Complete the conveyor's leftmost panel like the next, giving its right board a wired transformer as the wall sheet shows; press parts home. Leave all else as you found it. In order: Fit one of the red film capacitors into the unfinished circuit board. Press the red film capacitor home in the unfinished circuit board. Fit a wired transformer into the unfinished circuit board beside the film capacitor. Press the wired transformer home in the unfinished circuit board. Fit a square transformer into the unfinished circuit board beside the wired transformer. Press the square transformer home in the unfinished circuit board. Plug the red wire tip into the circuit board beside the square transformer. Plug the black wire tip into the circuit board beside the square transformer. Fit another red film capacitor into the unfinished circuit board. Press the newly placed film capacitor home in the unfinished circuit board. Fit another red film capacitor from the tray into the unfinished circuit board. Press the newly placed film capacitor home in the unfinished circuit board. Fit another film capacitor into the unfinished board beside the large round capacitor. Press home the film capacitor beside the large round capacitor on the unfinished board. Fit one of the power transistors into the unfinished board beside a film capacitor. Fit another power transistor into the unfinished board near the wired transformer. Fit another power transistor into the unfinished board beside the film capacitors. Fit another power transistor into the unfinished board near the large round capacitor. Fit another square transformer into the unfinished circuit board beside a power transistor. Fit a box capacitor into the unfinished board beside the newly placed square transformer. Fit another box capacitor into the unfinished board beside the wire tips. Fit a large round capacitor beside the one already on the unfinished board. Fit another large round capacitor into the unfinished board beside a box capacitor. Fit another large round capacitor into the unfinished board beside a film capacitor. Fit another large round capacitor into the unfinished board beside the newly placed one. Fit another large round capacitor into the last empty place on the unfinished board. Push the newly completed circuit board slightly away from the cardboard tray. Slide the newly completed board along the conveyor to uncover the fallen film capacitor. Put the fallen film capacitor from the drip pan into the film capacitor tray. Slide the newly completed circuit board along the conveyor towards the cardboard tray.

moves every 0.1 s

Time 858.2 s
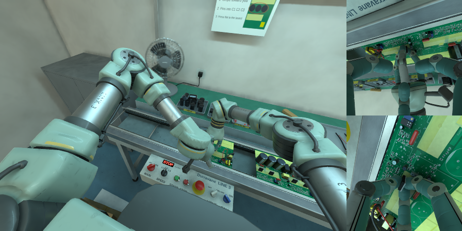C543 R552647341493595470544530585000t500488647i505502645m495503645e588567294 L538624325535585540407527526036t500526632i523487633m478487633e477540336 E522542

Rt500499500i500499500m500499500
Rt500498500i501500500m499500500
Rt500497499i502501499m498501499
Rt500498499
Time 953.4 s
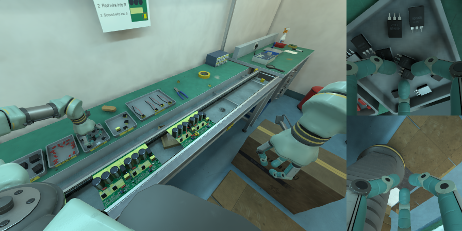C543 R578598295500600500580500440017t500483646i514508647m486508647e635533244 L392649356500600500574499568025t500519631i518490633m482489633e375560287 E522542

hold
Lt500503503
hold
L500503496499495500500t500503504
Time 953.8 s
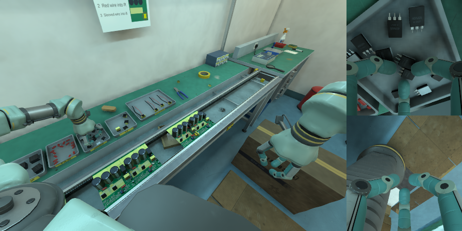C543 R578598295500600500580500440017t500483646i514508647m486508647e635533244 L392649356500600501574499568025t500520631i518490633m482489633e375560287 E522542

L500503496499488500500t500504504
L500503496500491501500
L500504497500503501500t500504504
L500504497499515501500
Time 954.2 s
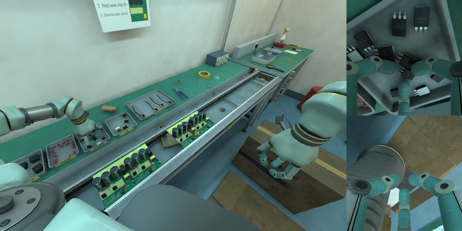C543 R578598296500600500580500440017t500483646i514508647m486508647e635533244 L392649356500600501571499571025t500520631i518490633m482489633e375560287 E522542

L500504497499520500500t500504505
L501504496499512500500t500505505
L501504496499497500500
L501504496499490501500t500506505
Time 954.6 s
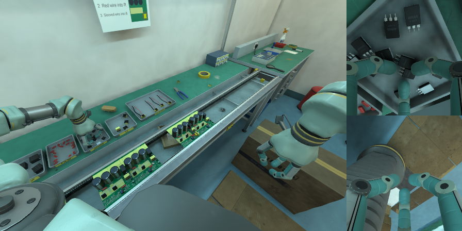C543 R578598296500600500580500440017t500483646i514508647m486508647e635533244 L392649356501600501577499564025t500520632i518490633m482489633e375560287 E522542

L501504496499492501500
hold
Lt500506506
hold
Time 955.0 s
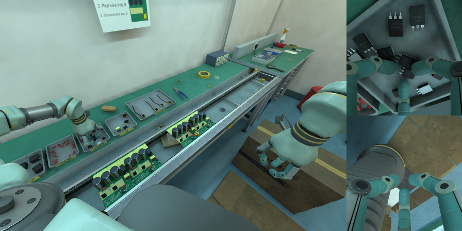C543 R578598296500600500580500440017t500483646i514508647m486508647e635533245 L392649356500600501574499567025t500520632i518490633m482489633e375560287 E522542

hold
L500505497499495501500
L500505497499487501500
L500505497499490501500t500507506
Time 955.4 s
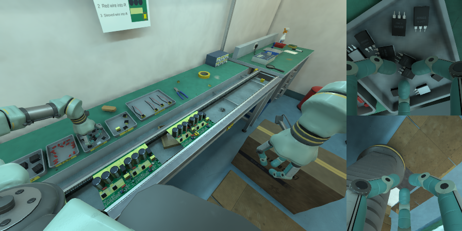C543 R578598296500600500580500440017t500483646i514508647m486508647e634533245 L392648356500600501567499574026t500520632i518490633m482489633e375560287 E522542

L500505497499503500500
L500505496499515500500t500507505
L500505496499521500500
L501505496499512501500
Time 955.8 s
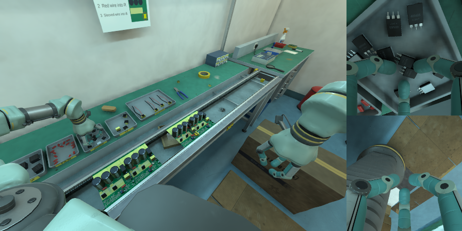C543 R578598296500600500580500440017t500483646i514508647m486508647e635533245 L392649356501600500579499561028t500524635i518490633m482489633e375560287 E522542

L501504497499498501500t500501501
L501502497500490501500
L501502497500491501500t500499500
hold
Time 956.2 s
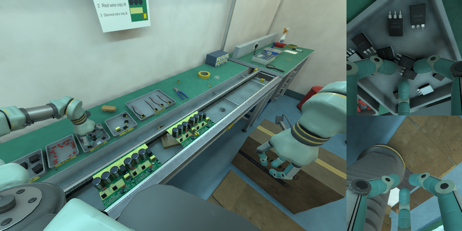C543 R578598295500600500580500440017t500483646i514508647m486508647e635533244 L392649355500600501574500568027t500523634i518490633m482489633e375560287 E522542

Lt500499500
Lt500499499
L500502497500500500500t500499499
hold
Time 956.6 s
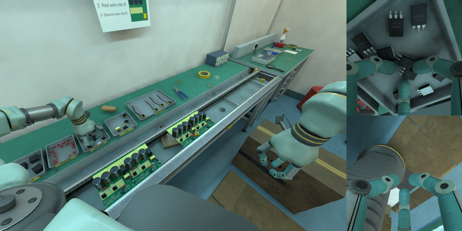C544 R578598295500600500580500440017t500483646i514508647m486508647e635533244 L392649355500600500573500568026t500522633i518490633m482490632e375560287 E522542

hold
L501500497t500499500i499500500m500500501
Lt500495500i495502500m504502501
hold
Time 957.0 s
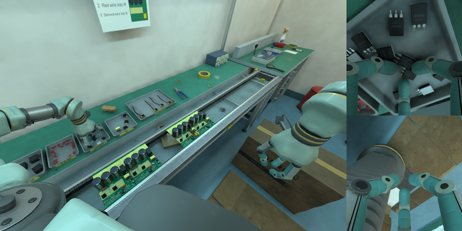C544 R578598295500600500580500440017t500483646i514508647m486508647e635533244 L392649355500600500574500568022t500519633i516490633m484491633e375560286 E522542

Lt500495500i495503500m504502501
Lt500495500i496503500m505502500
Lt500501500i496503500m500500499
L500501498t500501499i495503500
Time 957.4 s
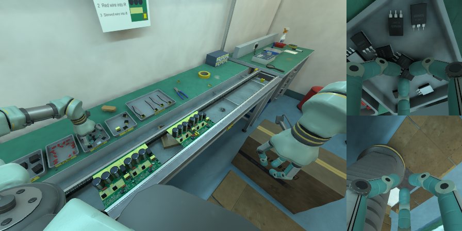C544 R578598295500600500580500440017t500483646i514508647m486508647e635533244 L392649355500600500574500568015t500517634i512493633m486491633e375560286 E522542

Lt500498498i497501498m503503498
Lt500495497i497502496m506504497
Li497502496
L501501497t500495497m507504496
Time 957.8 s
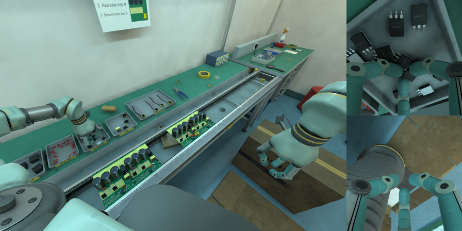C544 R578598295500600500580500440017t500483646i514508647m486508647e635533244 L392649355500600500573500568014t500517633i511494632m487491633e375560287 E522542

Lm506505496
hold
Lm506506496
hold
